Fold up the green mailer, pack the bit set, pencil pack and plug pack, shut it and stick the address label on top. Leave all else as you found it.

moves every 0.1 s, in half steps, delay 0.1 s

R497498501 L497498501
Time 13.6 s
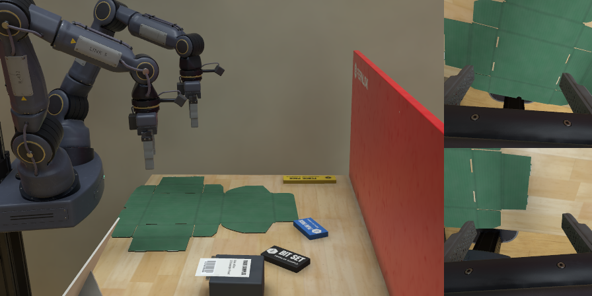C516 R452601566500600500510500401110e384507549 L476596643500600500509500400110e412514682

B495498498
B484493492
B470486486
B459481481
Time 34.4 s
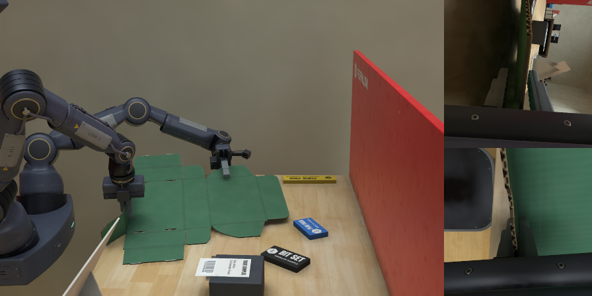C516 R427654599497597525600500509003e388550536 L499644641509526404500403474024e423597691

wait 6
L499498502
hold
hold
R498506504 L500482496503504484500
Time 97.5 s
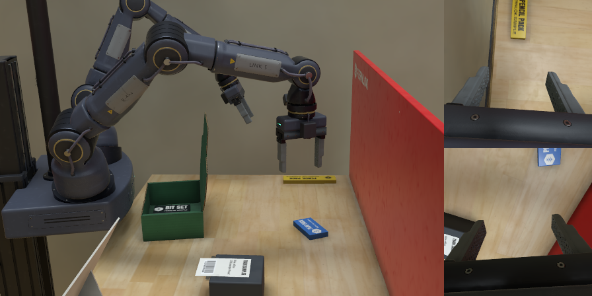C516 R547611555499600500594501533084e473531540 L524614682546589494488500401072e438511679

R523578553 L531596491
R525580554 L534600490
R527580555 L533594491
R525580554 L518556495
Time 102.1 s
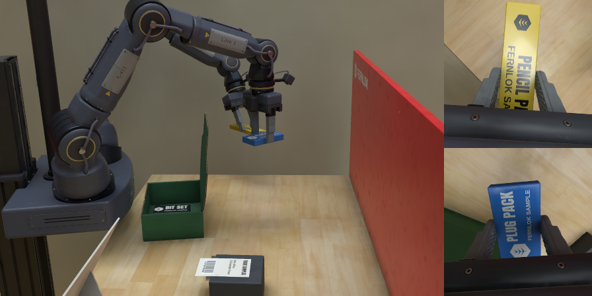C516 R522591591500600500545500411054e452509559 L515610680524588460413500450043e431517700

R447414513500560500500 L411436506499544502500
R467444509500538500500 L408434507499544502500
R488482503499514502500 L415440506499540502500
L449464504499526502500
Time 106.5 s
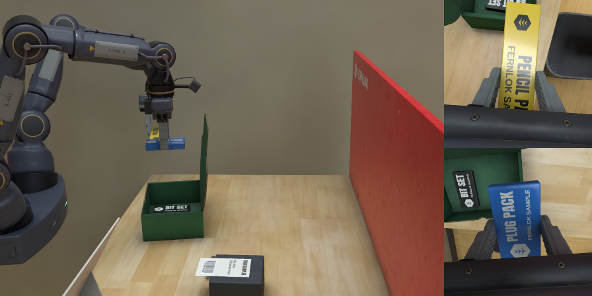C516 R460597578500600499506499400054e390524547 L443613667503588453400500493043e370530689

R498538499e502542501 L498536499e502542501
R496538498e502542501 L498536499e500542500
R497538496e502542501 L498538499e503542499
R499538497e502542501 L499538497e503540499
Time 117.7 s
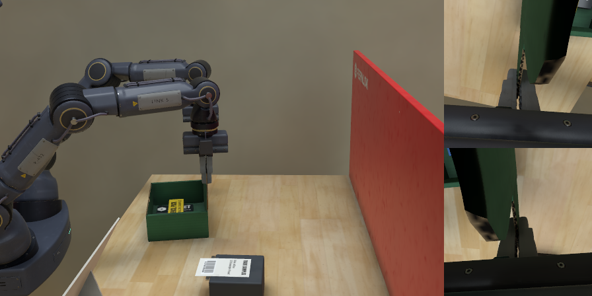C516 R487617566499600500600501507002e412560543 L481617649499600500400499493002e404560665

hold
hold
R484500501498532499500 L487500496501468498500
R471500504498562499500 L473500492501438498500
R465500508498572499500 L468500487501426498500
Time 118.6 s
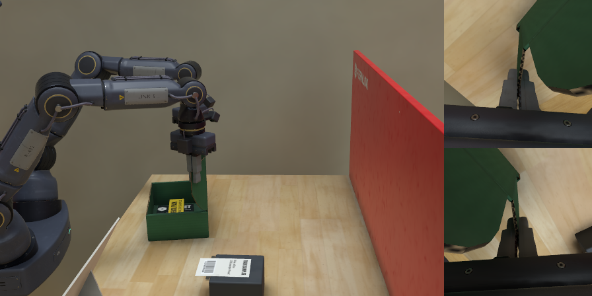C516 R478617569500600500576500435002e404552544 L472617644500600500434500425002e396553663

R475502528500574500500 L481500471500426500500
R479502530500574500500 L484500468499426497500
R481502531501572498500 L487502467500426496500
R482506529503566493500 L488504470498432490500
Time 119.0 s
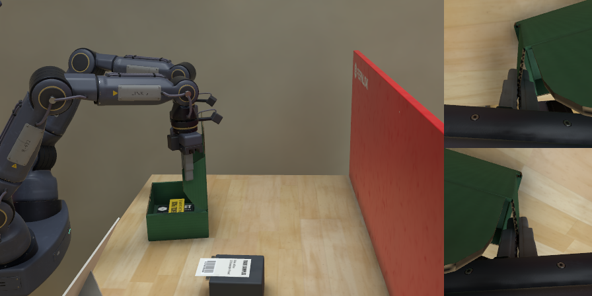C516 R474617575502600500530499405002e400549548 L469617638501600500484500401002e393550658

R480510524504556487500e463476513 L487508476497444483500
R480516515505534476500 L483514485500466473500
R480522504504512469500 L483520494500488467500
R480524499502502468500 L483522498501498465500
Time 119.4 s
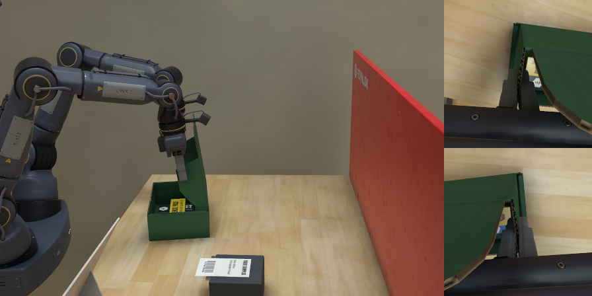C516 R470619578520598501504500400002e389543547 L466620634520598501510499401002e382544659

R483526498503502466500 L485524499503500466500
R486528498503500466500 L487526500504500464500
R488530497503500466500 L487526500504498464500
R488530497502502468500 L488526501503498466500
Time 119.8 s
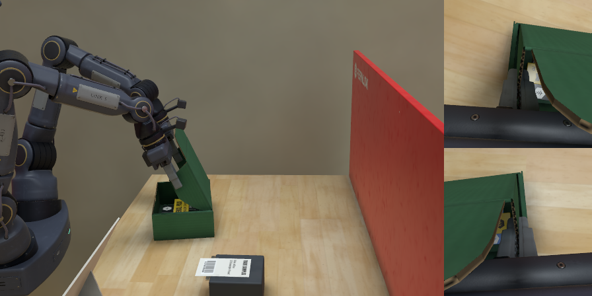C516 R467625578546589503504501400002e378539543 L463625634546589503510498401002e372540661

R488528497503502470500 L489524499502500468500
R490518497502500483500 L492514498502500483500
hold
L498498499500498500500
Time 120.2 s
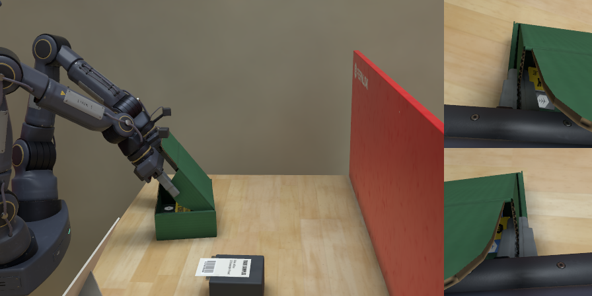C516 R466629578559581504505502400002e374537545 L462629634559581504509498400002e368538659

hold
hold
L498498499500500500500
hold
R498498499500500500500
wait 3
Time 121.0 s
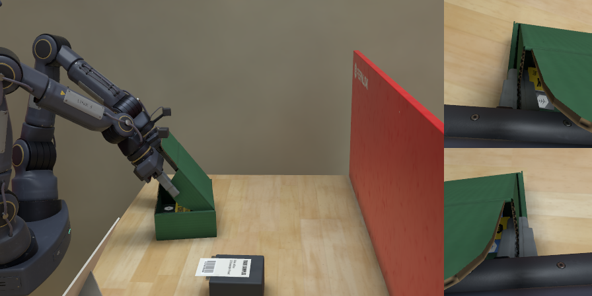C516 R466628578559581504505501400002e374537545 L462629634558581504510498400002e368538659

R498500499500500500520
hold
hold
hold
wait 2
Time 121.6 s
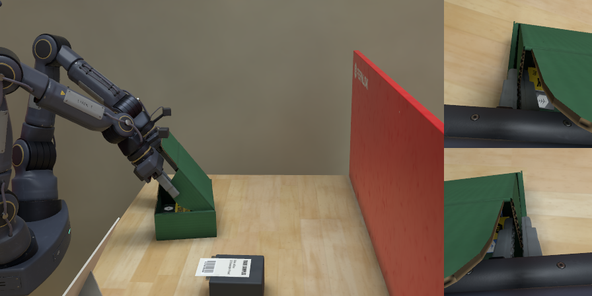C516 R466629578559581504505501400022e374538545 L462629634558581504510498400002e368538659

R485500499502500501504
R452508499502502501500
R431506491508500502510
R444490478527496508500
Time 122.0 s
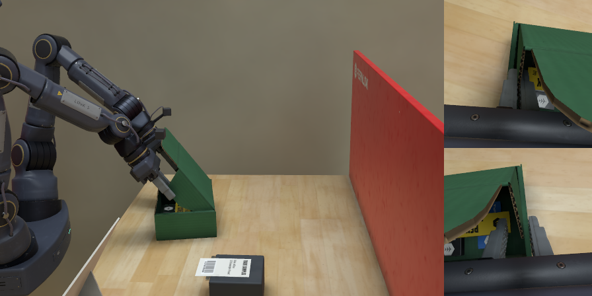C516 R459630578558581505504503400033e369537541 L462629634558581504510498400002e368538659

R465474466542494514500
R482466465545494513500
R491464469543494512500
R495466473541494511500
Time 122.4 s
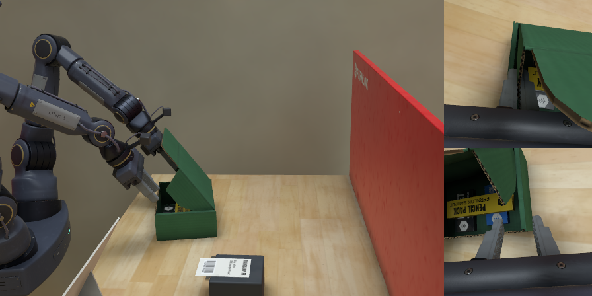C516 R452625571550581530507532405036e361539523 L462629634558581504510498400002e368538659

R496462471545494513500
R496456471551494513500
R499454475556494518500
R505460489552496534500e554506504
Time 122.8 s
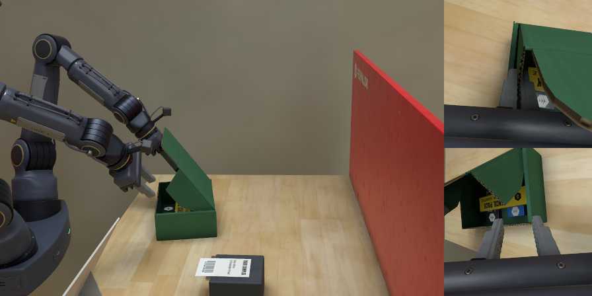C516 R452615564538567564504568427036e360540521 L462629634558581504510498400002e368538659

R510468503549498550500
R514476513547498558500
R515478520547498560500
R516480523545498559500
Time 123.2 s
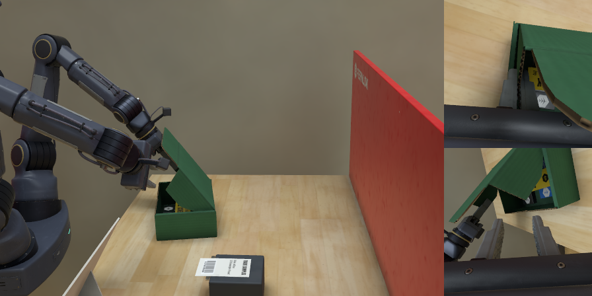C516 R454610565516553583477584451036e378543522 L462629634558581504510498400002e368538659

R516478521547498560500
R518478522547498560500
R519476520546498562500
R520476518545498559500
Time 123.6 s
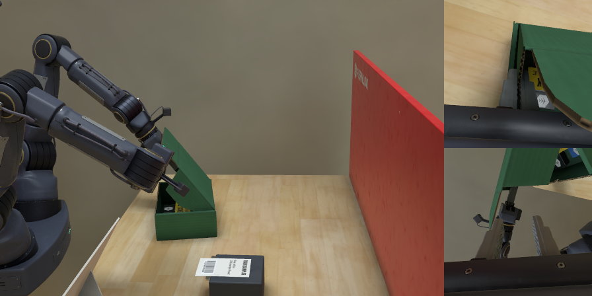C516 R459605569497524597440577479036e396551522 L462629634558581504510498400002e368538659

R519478516539500552500
R510488511521500530500
hold
R496500503502500501500
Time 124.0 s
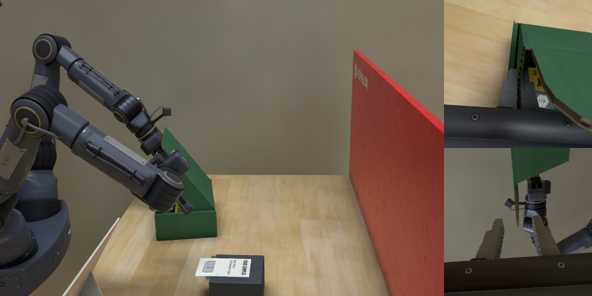C516 R462601571493500600419559494036e402556521 L462629634558581504510498400002e368538659

hold
hold
R496500531499500502492
R493500561498500504482
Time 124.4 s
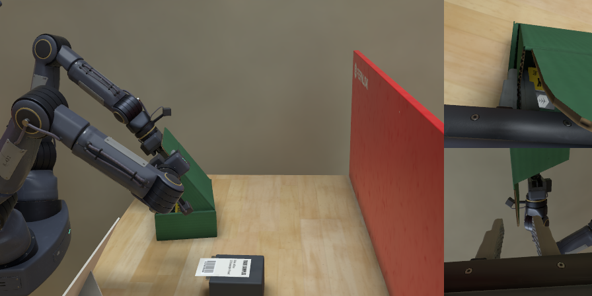C516 R462602574493500600419558495036e402556522 L462629634558581504510498400002e368538659

R493500565
R494500550
R495500529
R497498510500500500500
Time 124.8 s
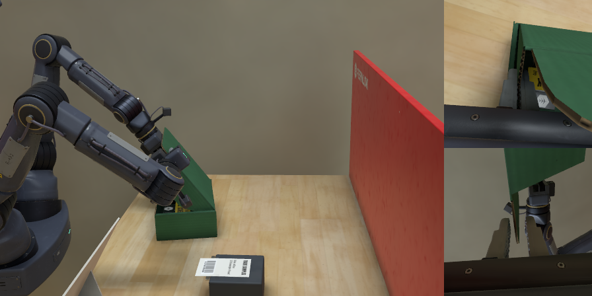C516 R461602584493500600418557494018e402555525 L462629634558581504510498400002e368538659

R498498499
R498498499500500500482 L499500502501500498520
hold
hold
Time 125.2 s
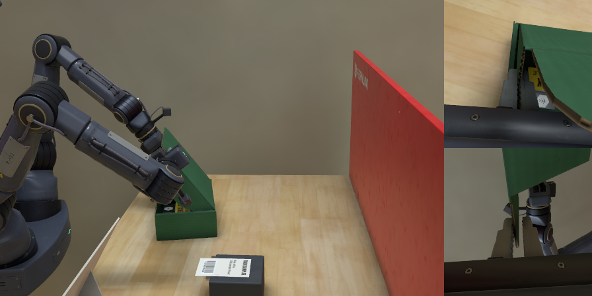C516 R461602585493500600418557495002e402555525 L462629634559581504509498400002e368538659

hold
hold
L498498499
hold
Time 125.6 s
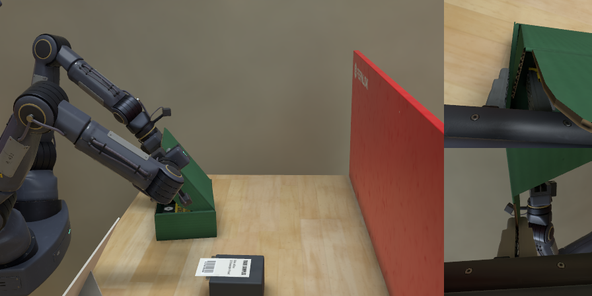C516 R461602585493500600418558495002e402555525 L462629634559581504509498400022e368538659

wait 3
L497498501
L496498503
hold
hold
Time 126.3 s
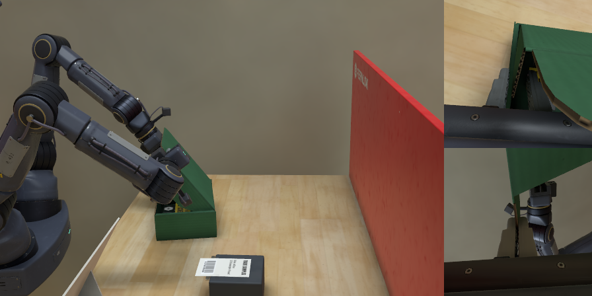C516 R461602585493500600418558495002e402555525 L462629634559581504510498400022e368538659

hold
L461512499499500497504
L428524503497500496478
L439518522489506504500
L471504542483512512500
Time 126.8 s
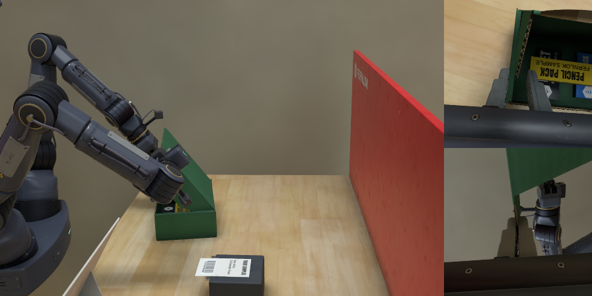C516 R461602585493500600418558495002e402555525 L452632635560580503509497400022e361537663

L483498554480516515500
R495504502502500487500 L488494552479516512500
R491510500501500465500 L495494551479514512500
R488514501503500453500 L498494550479516512500
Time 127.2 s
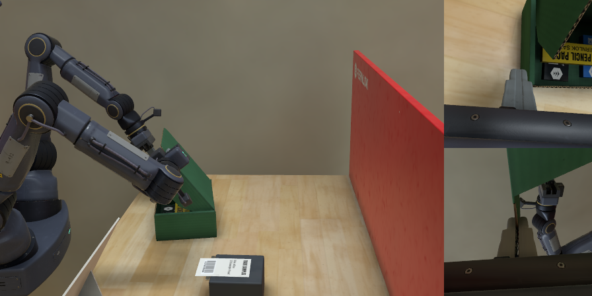C516 R460602584493500600423563495002e402555524 L449632646551585484499482402000e356540675

R487520500503500444500 L505494545480516515500
R480530499503500428500 L535496533484510519500
R475538497506500414500e505506494 L567502521488506525500
R477544498506502408500 L589508509491504529500
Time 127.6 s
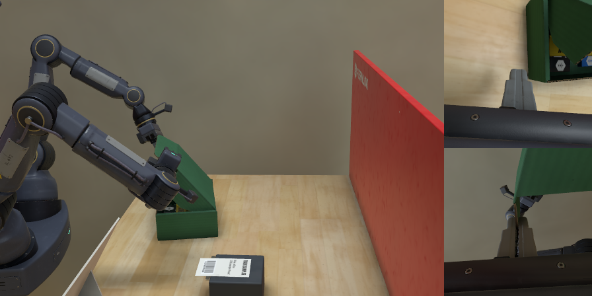C516 R457607584493500600461592497002e403556522 L455631654537587468494468406000e368543677

R479546499506502405500 L598508503493500528500
R481546498506502405500 L603508498493500528500
R487544498506500410500 L598506498492500525500
R494538499504500418500 L587504499493500523500
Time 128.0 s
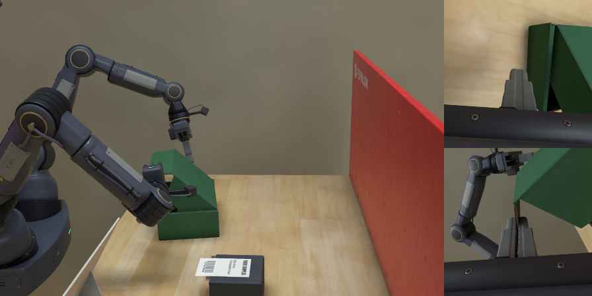C516 R453617584493500600529596502002e405560519 L476633655516591462501461408000e396556674

R498530499504500431500 L572502497495500520500
R498526499503500433500 L563502493497500516500
R503528499505500429500e520522496 L556502480496500513500
R507526499505500429522 L547500467497500512500
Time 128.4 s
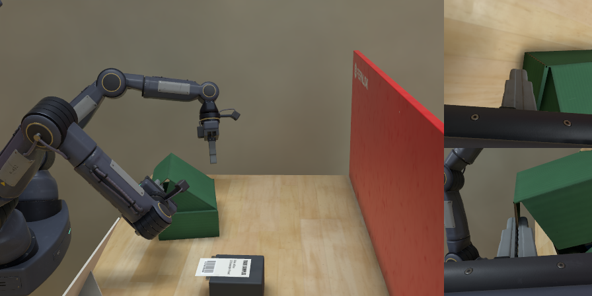C516 R453625584493500600574567505002e409564517 L492634654502591459507459409000e415576669

R504508500501500479500 L532500447
R502484501499500544524 L520500425
R496468500496500582500 L510496418
R496466500494500590500 L505502425
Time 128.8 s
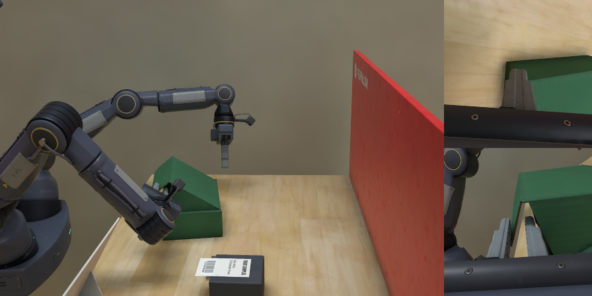C516 R454625584493500600572570505026e408563518 L499635641498591458508458410000e422584660

R496462498493500588500 L503504428
R496462494496500582500e484478515 L502506432
R500470467497500561500 L502506432
R504484436498500532540 L501506434
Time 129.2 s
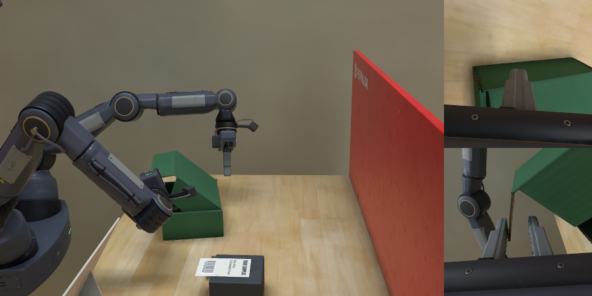C516 R453617583493500600516599501026e404559520 L500636625498591458509458410000e423584653

R509488435497502534540 L502506432
R511484463492504554540 L500506436
R513480486489506574540 L499504460
R512478497486508589500
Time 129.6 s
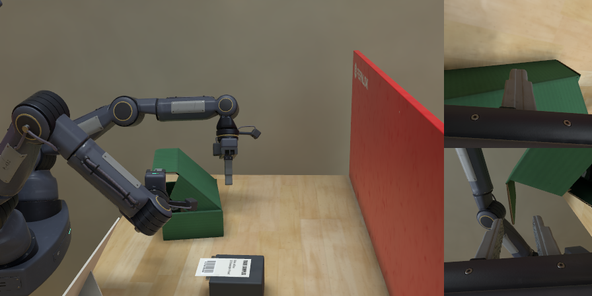C516 R456614571495503600481598496052e402557519 L501638610498591458508458409000e424587646

R513480502485508592500 L497498501
R513478502485508592500
R513478502484510594500e497486525 L497498501
R511478501485510592500
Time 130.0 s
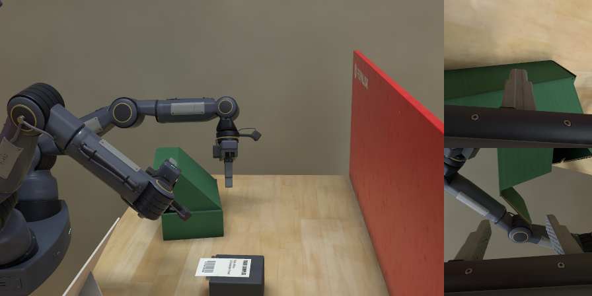C516 R459610571497512599422561490070e400554523 L501638610498591458508458410000e424587646

R510478503485510591500
R510478503485510592500
R505486503490506562500
R501494503497502525500
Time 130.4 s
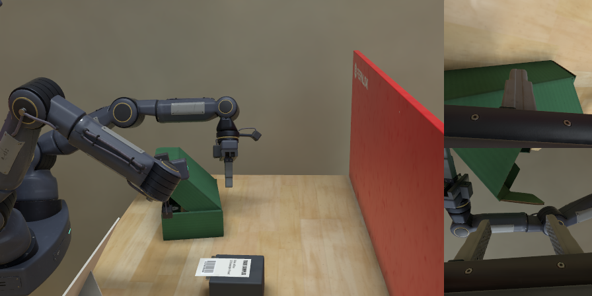C516 R462605571493521598400499493070e400553526 L501638610498591458508458410000e424587646

hold
hold
R503500546501500503500 L493512492
R506502589500500504500 L490526484
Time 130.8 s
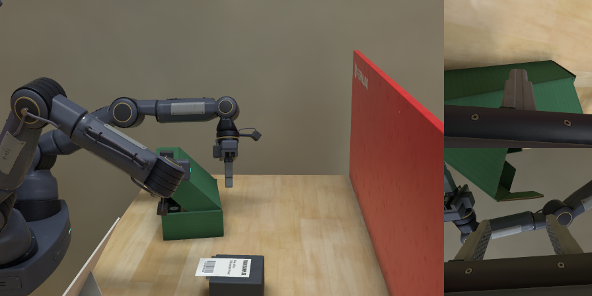C516 R462605572492521598400494493070e401553527 L501638610498591458508458410000e424586646

R506508603500500504500 L485530484
R507514583498500504500 L485524486
R501530549498500499500e519510525 L483516490
R497544516501500494500e520514514 L484508497
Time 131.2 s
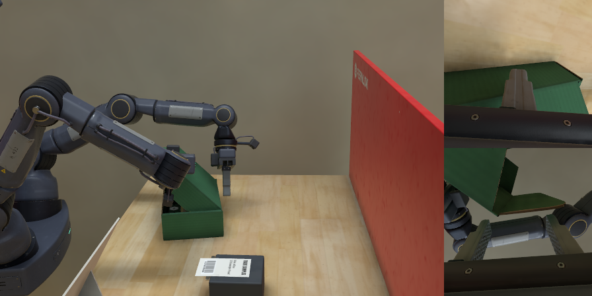C516 R464609592491521597401491492070e404553533 L498645606498591458508458410000e422583646

R497550501501500494500 L487502500
R504548500501500494500
R518546500
R529540500499502497500
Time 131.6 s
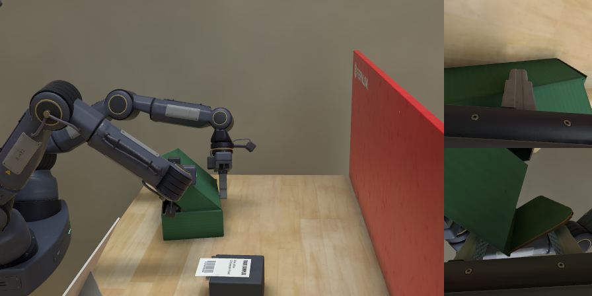C516 R464618592491520598400495492070e410558534 L497645606499591458508458410000e421581646

R521538501499502488500 L497500501499500502500
R506534501500502478500
R494532499501502470500
R487534498501502465500
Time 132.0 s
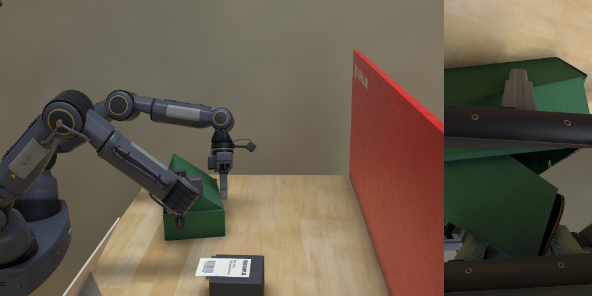C516 R468626592494520598400505492070e413562534 L497645606498591458509458410000e421581646

R485536499500502462500
R487532500499502464500
R491520500500500478500
R497506501500500491500
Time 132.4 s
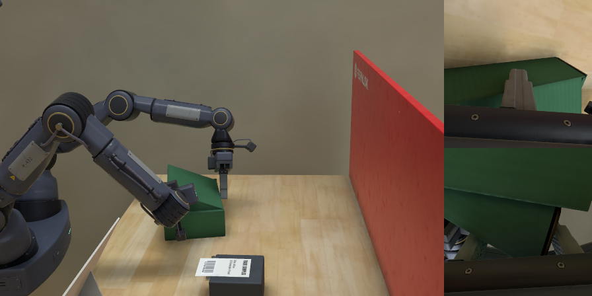C516 R464634592499519598405530493070e413563532 L497645606498591458509458410000e421581646

R500500500
hold
R502500501499500502534
R506504501498498523500 L498498504500498500500
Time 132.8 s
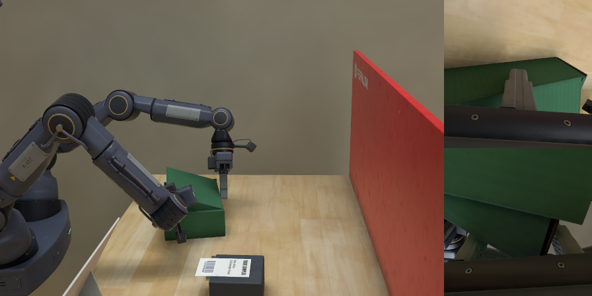C516 R464634592498519598405530492070e414563532 L497645606498591458509458410000e421581646

R511508501495498547536 L500494509500496500500
R510516503493498556500e525524523 L503474526501496498500
R505518503492500558500e525524523 L503450544500498496500
R499514502495500548500e519520516 L488436558500500491500
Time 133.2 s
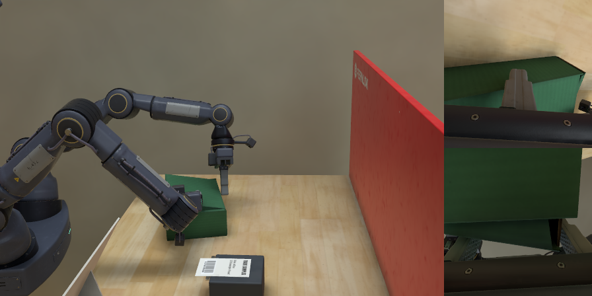C516 R466636592489520597401493490104e418567535 L498640611501591458510458410000e420578649

R499514502496500536500 L468436562502502487500
R497510501497500521500 L458438564501500485500
R496512500497500512500 L460444561501500485500
L475468539502500492500
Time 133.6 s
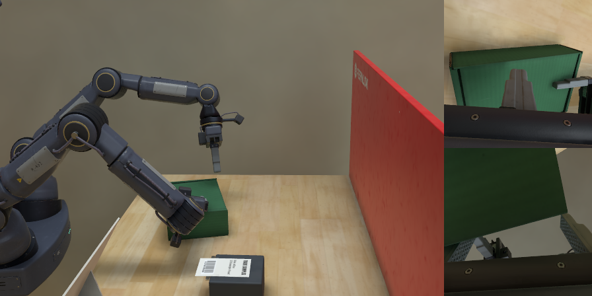C516 R467637592487518597403479491106e420570536 L490626626512590458505457410000e407562659

hold
hold
hold
R497478492491502505460 L491494505496474513500
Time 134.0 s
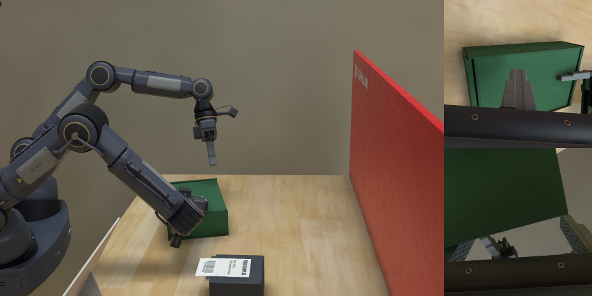C516 R467637592487518597403480490106e420570536 L490626626512590459505458409000e406561660

R499450475487504500460 L482492509492448527500
R502456441477512482460 L478490509491438533500
R506494410466520464500 L478492509490438535500
R511514390462524455500 L480494510490436535500
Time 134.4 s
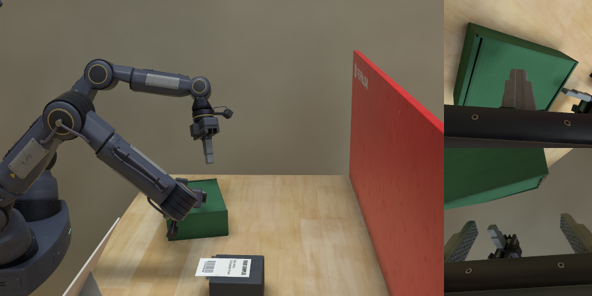C516 R468631580499535594400492502094e410559532 L486625628509590457551459425000e404558660

R512518386462524455460 L480492510490436535500
R512516388462522455460e449464482 L480492510491438533500
R512516386460522454470 L481494511491438533500
R512516386460524454500 L481494511491438533500
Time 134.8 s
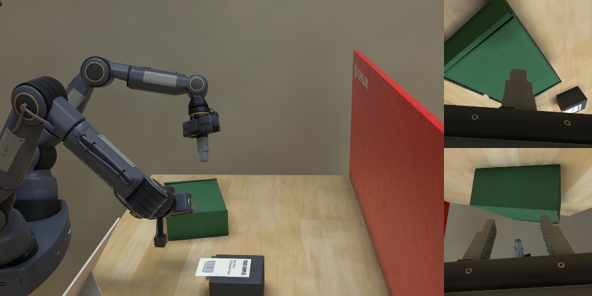C516 R471635552535556575408534517037e397550527 L482623631507588454591476467000e401556659

R513514384461524457500 L480494510490440535500
R512512382462524455500 L480492510490438535500
R511510384462524455500 L482494509492442531500e489490490
R512508382460524454500 L488496506495464520500
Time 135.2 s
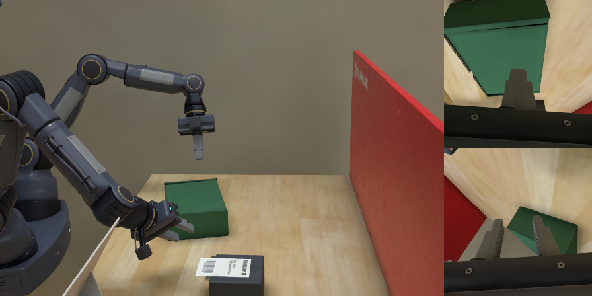C516 R474638529563557553426564519036e388547521 L478622632506587451600497507000e398553658

R511506384460524454500 L495498502497488507500
R510506383462524455500e509514477
R508504391463522458500
R503502433475514473500
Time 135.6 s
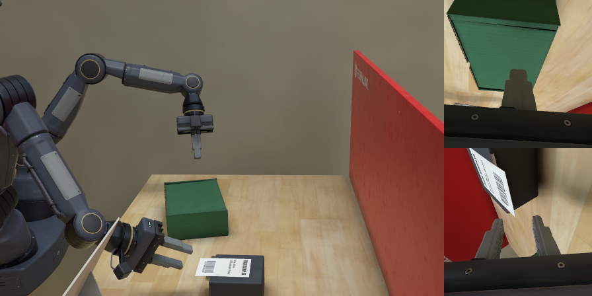C516 R477640504587543525454588507036e389550515 L478622632506586450599500513000e398553658

hold
R498496499
hold
R504498502500500500494
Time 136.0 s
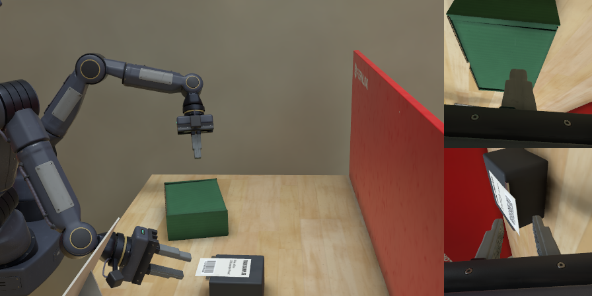C516 R477640501589540521458591505036e390551515 L478622632506586450599500513000e398553658

R519500502
R535502501
R539500506
R532494511
